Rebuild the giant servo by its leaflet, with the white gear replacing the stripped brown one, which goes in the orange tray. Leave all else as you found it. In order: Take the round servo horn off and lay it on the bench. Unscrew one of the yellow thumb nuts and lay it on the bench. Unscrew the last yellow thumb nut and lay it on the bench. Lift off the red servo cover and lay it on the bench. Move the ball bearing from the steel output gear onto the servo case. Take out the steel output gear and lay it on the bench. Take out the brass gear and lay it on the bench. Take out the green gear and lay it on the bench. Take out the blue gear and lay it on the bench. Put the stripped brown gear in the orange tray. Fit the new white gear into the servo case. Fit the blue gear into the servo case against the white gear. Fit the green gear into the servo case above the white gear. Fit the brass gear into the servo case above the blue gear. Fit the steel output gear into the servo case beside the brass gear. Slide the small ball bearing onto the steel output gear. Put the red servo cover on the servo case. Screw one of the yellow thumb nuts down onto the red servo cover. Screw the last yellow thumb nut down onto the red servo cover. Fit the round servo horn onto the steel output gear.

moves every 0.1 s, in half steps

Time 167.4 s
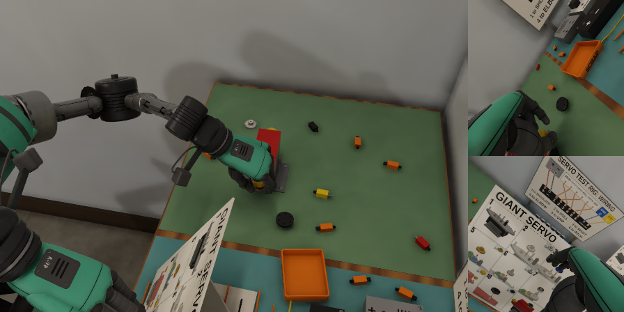C547 R456649322499600500598501478096t515488623i521606624m504606625r487607622l472604602e406650263 L509696414516596522405508531003t519463622i515433626m506457574r490460566l479461560e433687472

L479502527t497508502
L506500518t497509502
L518500520t498505501
L515500526i499503499
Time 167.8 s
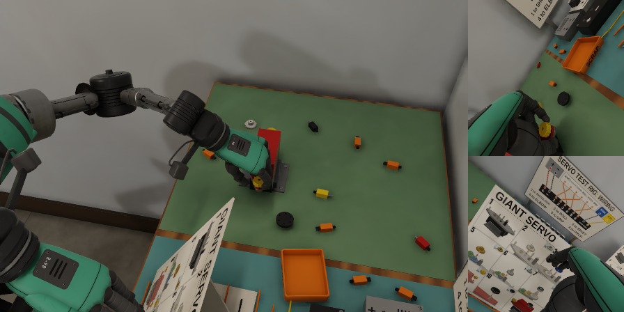C547 R456649322499600500598501478096t515488623i521606624m504606625r487607622l472604602e406650263 L509696417516596522406508532014t516472624i516429626m506457574r490460566l479461560e430686475

L506500529i498504499
L499500528i499507499
L511500521i500509498
L527498510i501510498
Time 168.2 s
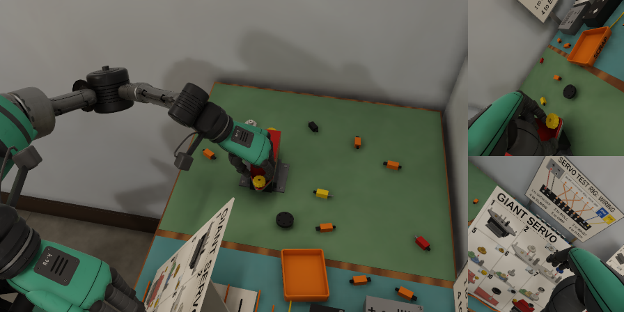C547 R456649323499600500598500478096t515488623i521606624m504606625r487607622l472604602e406650264 L510696422516596522405508531013t515473624i515432625m506457574r490460566l479461560e428685477

L530496493i500504499
L523496481i500499501
L511496479t497494499i500497501
L502498478t499491499
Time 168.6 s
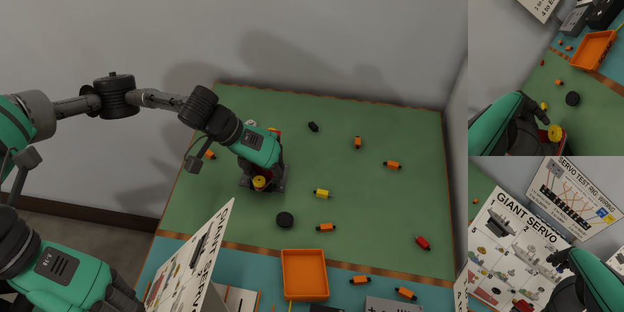C547 R456649323499600500598501478096t515488623i521606624m504606625r487607622l472604602e406650264 L514696419515596522405508531017t513477625i515434625m506457574r490460566l479461560e432686473

L498498477t501495499
L498498473t503494499e511498490
L505498470t506492499
L505498470t508488499
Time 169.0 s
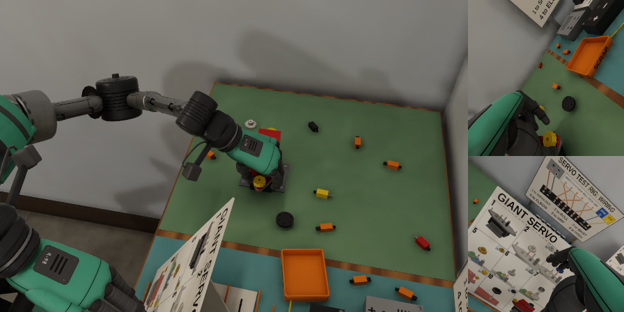C547 R456649323500600500598500478096t515488623i521606624m504606625r487607622l472604602e406650264 L514696415515596522405508531023t513483625i515433625m506457574r490460566l479461560e434686471

L492498479t508484498
L475504494t503484497
L469504512t500495499
L475502522t498504501
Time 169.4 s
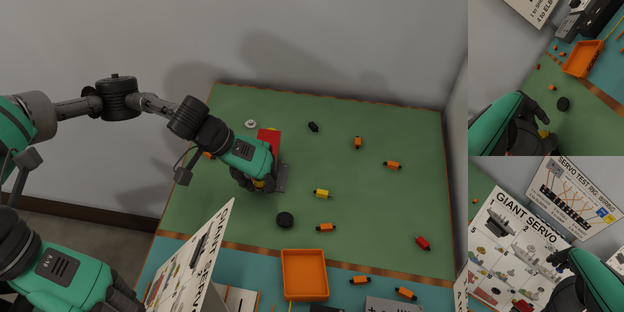C547 R456649323499600500598501478096t515488623i521606624m504606625r487607622l472604602e406650264 L510696414516596522405508531007t518467623i515433625m506457574r490460566l479461560e433687471

L487500525t497506501
L499500521
L504500521
L501500524t499501500
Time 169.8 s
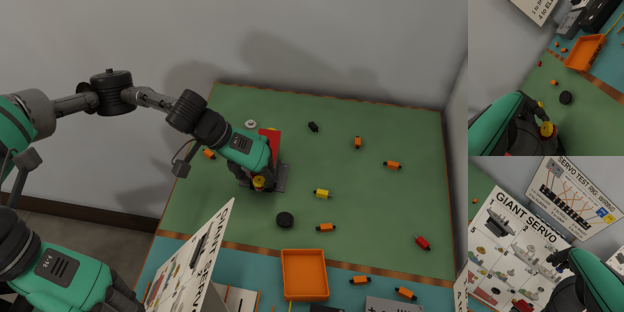C547 R456649322499600500598501478096t515488623i521606624m504606625r487607622l472604602e406650264 L510696418516596522405508531015t515472624i515429626m506457574r490460566l479461560e430686475

L496500526i500505499
L493500524i500507499
L509498515i500508499
L531496503i501508499
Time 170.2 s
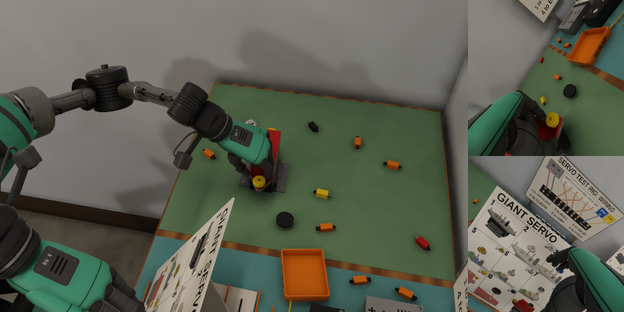C547 R456649323500600500598500478096t515488623i521606624m504606625r487607622l472604602e406650264 L511696422516596522405508531013t515474624i515434625m506457574r490460566l479461560e427685478

L535496489i501506499
L523498481i500499500
L511498479t498493499
L502496478t500488499
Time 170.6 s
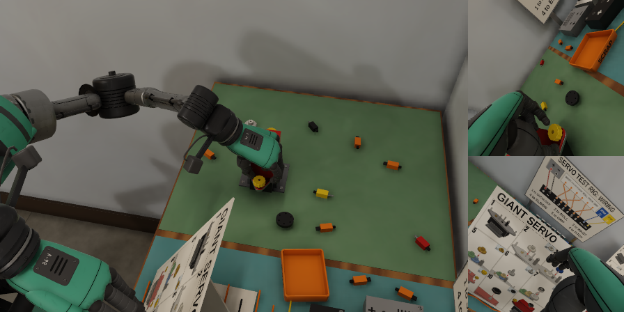C547 R456649323500600500598500478096t515488623i521606624m504606625r487607622l472604602e406650264 L514696419515596522405508531017t514478625i515435625m506457574r490460566l479461560e432686473

L499496476t501489499i500498500
L497498475
L500500481t504490498
Lt505487498
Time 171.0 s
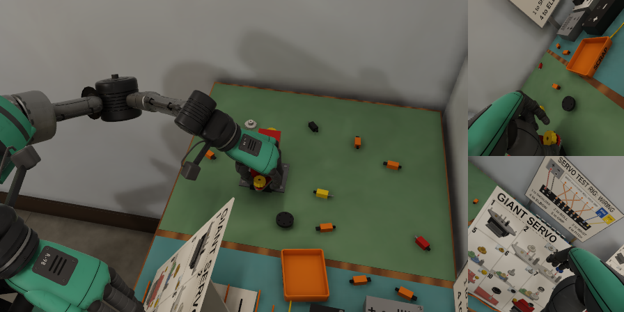C547 R456649323500600500598500478096t515488623i521606624m504606625r487607622l472604602e406650264 L513696416515596522405508531021t513481625i515433625m506457574r490460566l479461560e434687471

Lt503485497
L504500500t500485497
Lt498485497
L505500503t495487497
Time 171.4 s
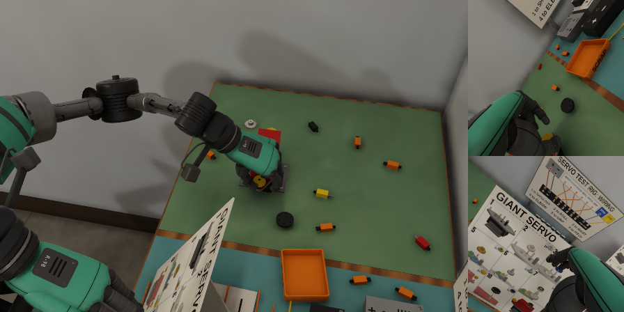C547 R456649322500600500598500478096t515488623i521606624m504606625r487607622l472604602e406650264 L514696414515596522405508531009t522469623i515433625m506457574r490460566l479461560e434687470

L508500495t493490498
L507500488t491497499
L492500490t490501500
L471502498t492504501
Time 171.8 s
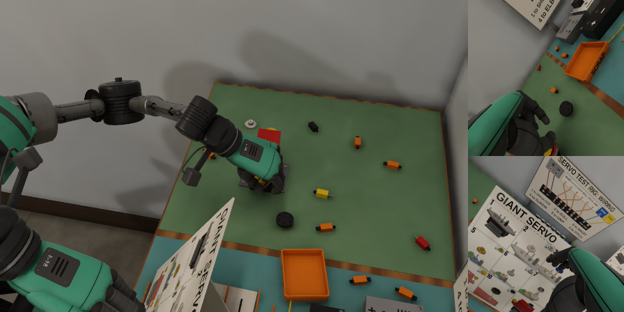C547 R456649322499600500598501478096t515488623i521606624m504606625r487607622l472604602e406650264 L513696412515596522405508531003t516463622i515433625m506457574r490460566l479461560e435687469

L466502514t494506501
L475502525t496507501
L489502526t499506501
L499500521t503505501
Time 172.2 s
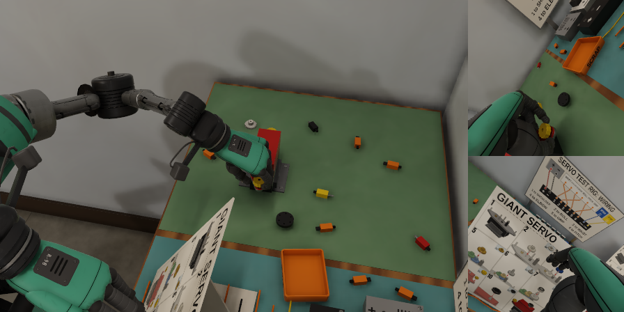C547 R456649323499600500598500478096t515488623i521606624m504606625r487607622l472604602e406650264 L509696416516596522405509531011t511470623i516432625m506457574r490460566l479461560e431687474

L502500523t504503501
L502500527i499503500
L497500531
L495500527t501500500i499507499
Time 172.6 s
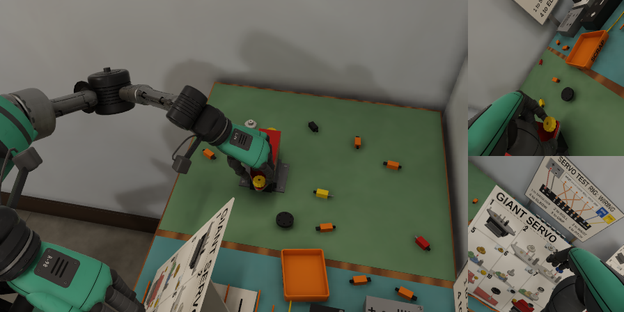C547 R456649322499600500598501478096t515488623i521606624m504606625r487607622l472604602e406650264 L509696421516596522405508531016t514473624i514427626m506457574r490460566l479461560e429686476

L510500518i500509499
L530496504i501509498
L534496490i500503499
L523498481i500499500
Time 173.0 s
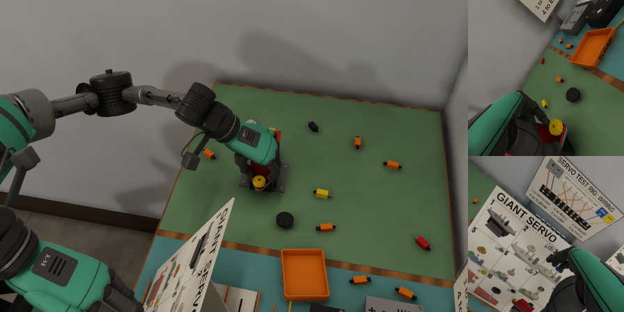C547 R456649322500600500598500478096t515488623i521606624m504606625r487607622l472604602e406650264 L513696421515596522405508531020t516481625i515436625m506457574r490460566l479461560e430686475

L511498479t497493499i500497501
L502498478t499488499
L498498477t500494499e509496494
L498498473500502500500t503492499e511498490
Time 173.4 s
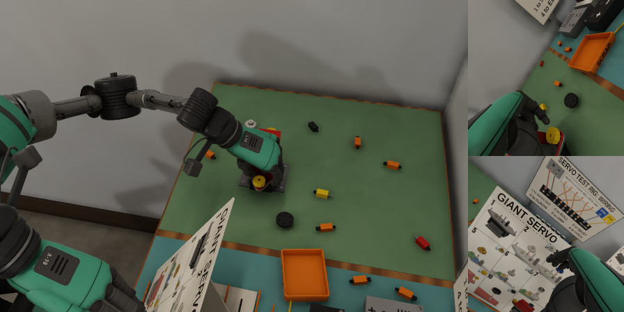C547 R456649323499600500598500478096t515488623i521606624m504606625r487607622l472604602e406650264 L514696418515596522405508531019t509479625i515433626m506457574r490460566l479461560e433686472

L502498471500508500500t506491499
L502498466500516500500t509489499
L485498474501518503500t513486499
L466498483501520503500t516482498
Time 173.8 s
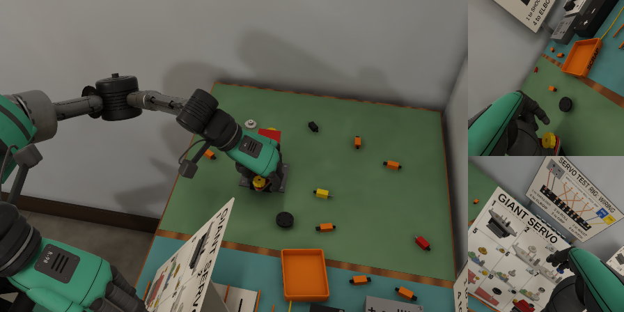C547 R456649323499600500598500478096t515488623i521606624m504606625r487607622l472604602e407650264 L514696415516596522408507539023t505483625i515433626m506457574r490460566l479461560e433687471

L465500500501520503500t517480497
L477502521501518503500t506490498
L492500528t498504501
L503500523499504502500t495508502
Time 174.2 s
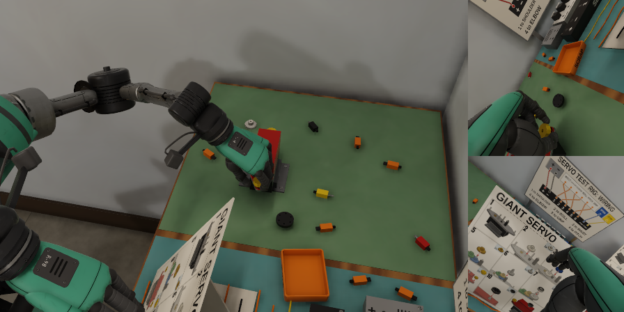C547 R456649322499600500598501478096t515488623i521606624m504606625r487607622l472604602e406650263 L509696416517596520413505550006t520466623i515433626m506457574r490460566l479461560e429685476

L514500511t495507501
L522502506
L518502502i499502499
hold
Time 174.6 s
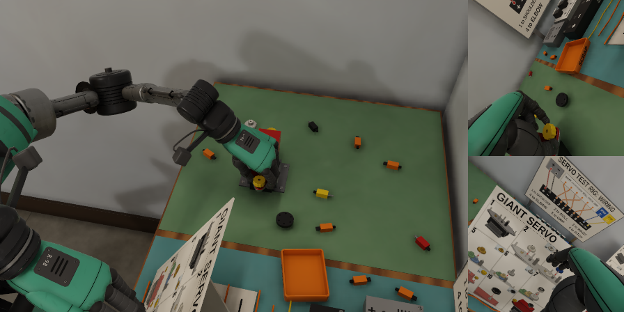C547 R456649323499600500598501478096t515488623i521606624m504606625r487607622l472604602e406650264 L512697418517597520413505550014t516474624i515433625m506457574r490460566l479461560e430686475

hold
Lt499500500i500501500
Li500504500
hold
Li500504500
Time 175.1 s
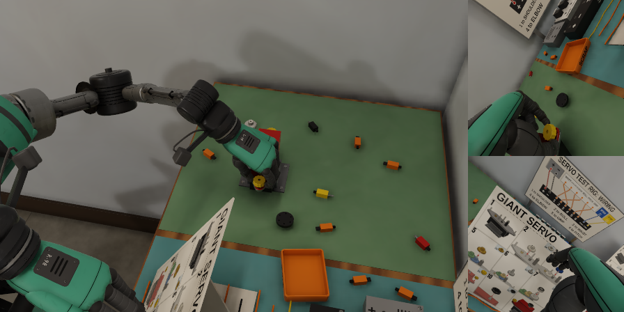C547 R456649323499600500598500478096t515488623i521606624m504606625r487607622l472604602e406650264 L512697418517597520413505550013t516475624i515436625m506457574r490460566l479461560e430686475

Li500504500
Lt499499500i500501500
Lt500493499i501505499m500500499r500500499l500500499
Lt500487497i501510497m500500497r500500497l501500497
Lt501484496i502513495
Lm500500497r500500497l501499497
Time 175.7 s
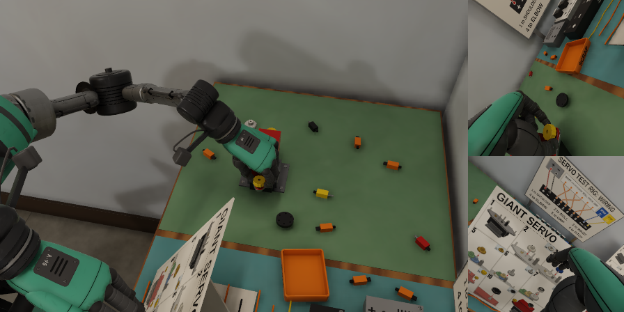C547 R456649323499600500598501478096t515488623i521606624m504606625r487607622l472604602e406650264 L512697418517597520413505550011t516473624i515439625m506457571r490460563l479461557e430686475

Lt500485496i502514495m500500497r500500497l501500497
Li502513496m500500497r500500497l500500498
Lm500500497r500500497l500500498
Lt501485496m500500497r500499497l500500498
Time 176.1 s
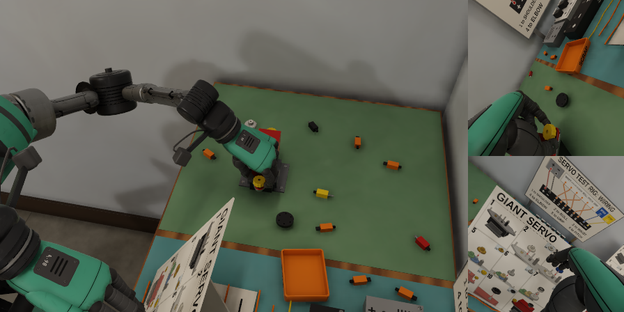C547 R456649323499600500598500478096t515488623i521606624m504606625r487607622l472604602e406650264 L512697418517597520413505550011t516473624i515439625m506456568r490460560l479461554e430686475

L500498500
L500496500m500500497r500499498l500499498
L500494500
L500494500
L500492500500488500500m500499498r499499499l500499499
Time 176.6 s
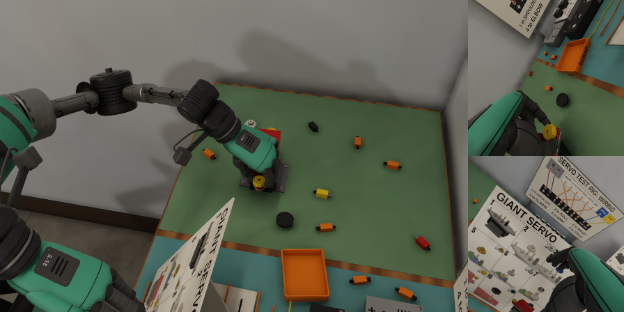C547 R456649323499600500598501478096t515488623i521606624m504606625r487607622l472604602e406650264 L512696418517597520413505550011t516473624i515439625m506456564r490459557l479460552e430686475

L500492500500474500500
L501492498501468498500
L501496498500468500500r500498499l500499500
L501482498500478500500
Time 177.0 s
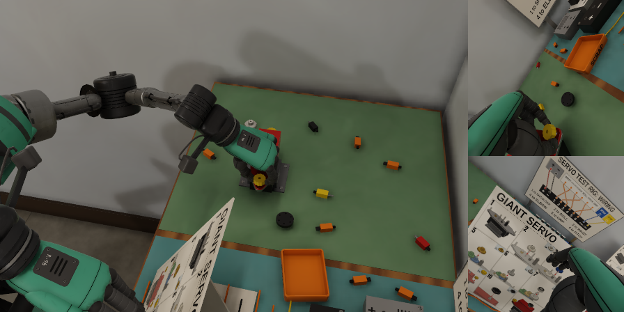C547 R456649323500600500598500478096t515488623i521606624m504606625r487607622l472604602e406650264 L512695418513597523405505532011t516473624i515439625m506455563r490458556l478459551e433686472

L499464497
L496474483500504500500
L492504467500512500500
L490546456502522501500
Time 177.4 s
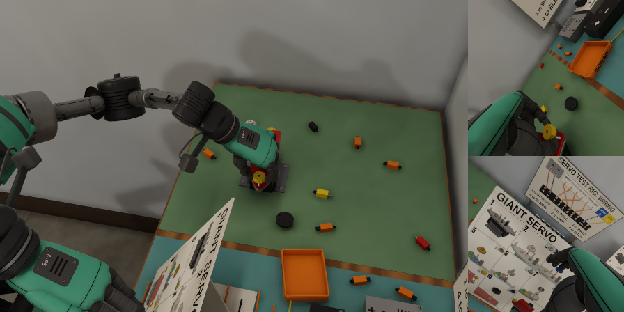C547 R456649323500600500598500478096t515488623i521606624m504606625r487607622l472604602e406650264 L512692414513597523405505531011t515473624i515439625m506455563r490457556l478458551e436686469

L491574454502530501500
L493580465500530500500
L495568481498522499500e478516517
L496550491498512499500e482508515
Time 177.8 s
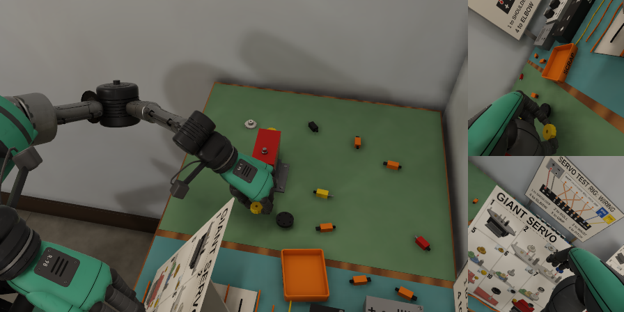C547 R456649323499600500598501478096t515488623i521606624m504606625r487607622l472604602e406650264 L510706407516596521413504548011t515473624i515439625m506455563r490457556l478458551e432690471

L498532496
L500516500
hold
hold
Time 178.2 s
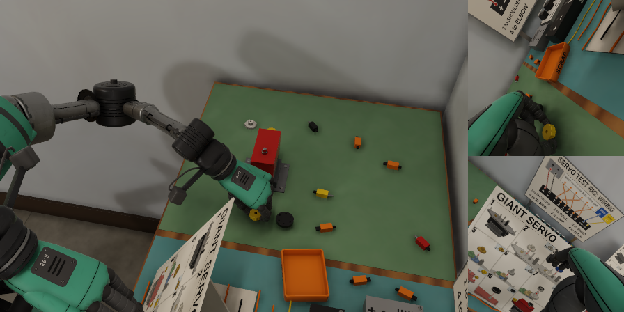C547 R456649322500600500598500478096t515488623i521606624m504606625r487607622l472604602e406650264 L510709406517596520414505550011t514473624i515438625m506455563r490457556l478458551e431691471

Lt504486497
L502502501
hold
hold
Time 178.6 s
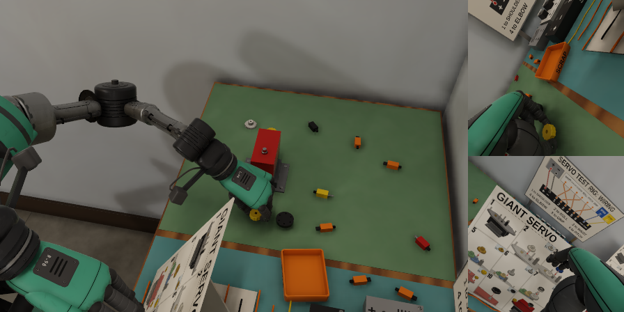C547 R456649322499600500598500478096t515488623i521606624m504606625r487607622l472604602e406650264 L510709406517597520414504550011t514473624i515438625m506455563r490457556l478458551e431691471

hold
L500500500
hold
Lt504485496
hold
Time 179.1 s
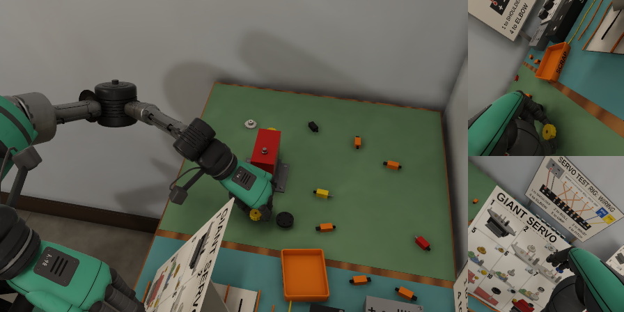C547 R456649323499600500598500478096t515488623i521606624m504606625r487607622l472604602e406650264 L510709406517597520414505550011t515473624i515438625m506455563r490457556l478458551e431691471

hold
hold
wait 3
Lt502491498i501508498
Lt500498500i500501500
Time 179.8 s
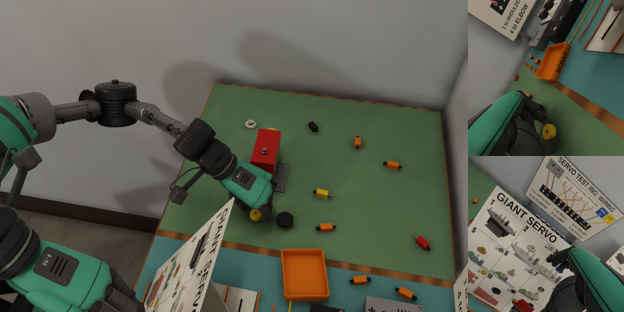C547 R456649323499600500598500478096t515488623i521606624m504606625r487607622l472604602e406650264 L510709406517597520414505550011t515473624i515438625m506455563r490457556l478458551e431691471

Lt500501500i500499500
Lt500502500i500499500
Lt500503500i500499500
Lt501504500i500498499
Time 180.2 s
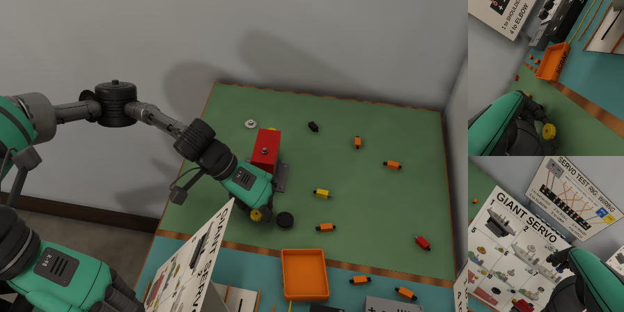C547 R456649322499600500598501478096t515488623i521606624m504606625r487607622l472604602e406650264 L510709406517597520414505550014t514474624i515435626m506455563r490457556l478458551e431691471

Lt501506500i500497499
Lt501506500
Lt501505500
Lt501504500
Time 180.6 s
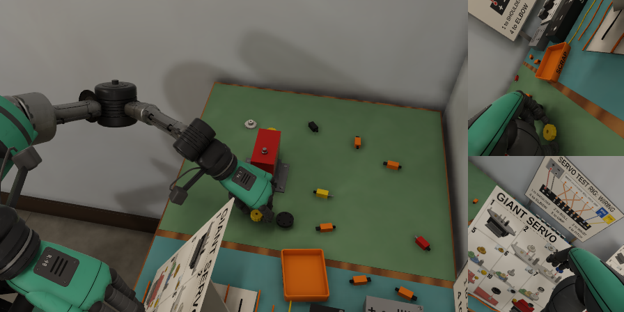C547 R456649323499600500598500478096t515488623i521606624m504606625r487607622l472604602e406650264 L510709406517597520414505550019t515478624i515433625m506455563r490457556l478458551e431691471

L499496502
L499490502t501503501
L500474504t500497501i500501501m500501511r500503510l501503509
L501450506496496502500t500495500
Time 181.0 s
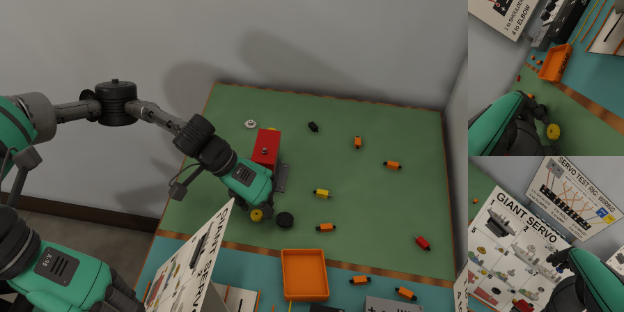C547 R456649323499600500598501478096t515488623i521606624m504606625r487607622l472604602e406650264 L510706407517597520413505550020t516479625i515432625m506457569r490459561l479460556e432690471

L503426514491492504500t499494500m500500509
L505410526486490508500t500496499i500503499l500500501
L507406546483488508500t500493499i501507498m500500499r500500499l500500499
L510416567479486511500t500498500i500499500m500500501r500500501l501500500
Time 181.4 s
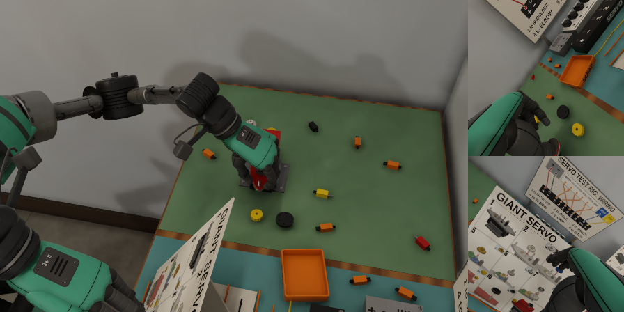C547 R456649322499600500598500478096t515488623i521606624m504606625r487607622l472604602e406650264 L511688413511599510410505542010t515472624i516437624m506456573r490460565l478461559e434685471

L514434584478484512500m500500501r500500501
L516456597478484512500i499496501
L516476604478484512500
L517494609478484510500
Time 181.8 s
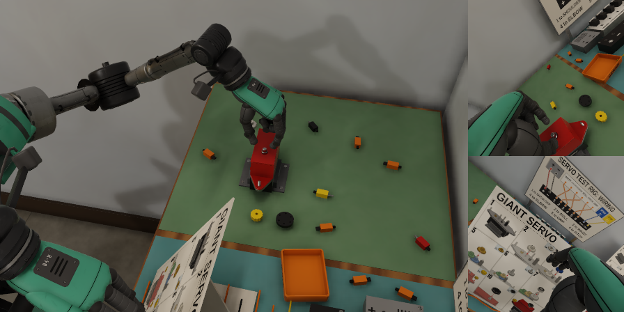C547 R456649323499600500598500478096t515488623i521606624m504606625r487607622l472604602e406650264 L514680433501600495405503531013t515473624i515433626m506456575r490460566l479461560e431681475

L517510609479484511500
L515528605482484510500e464492532
L513540590483488508500
L510548567488490504500
